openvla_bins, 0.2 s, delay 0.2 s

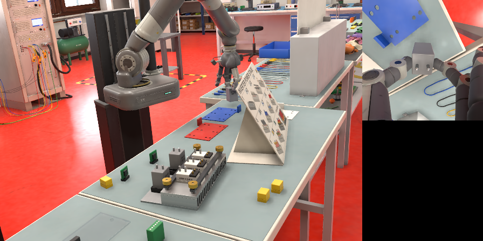R 248 -167 1921, 9 94 33, -34 -29 90, 33, tips 0 -30 175, 30 104 173, 0 27 178, -30 100 174. Base. Camera 606, -8 -94 -34

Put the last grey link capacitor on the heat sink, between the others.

112 138 87 131 161 141 31 128 128 128 128 128 128 128 128 128 128 128 128 128 128 128
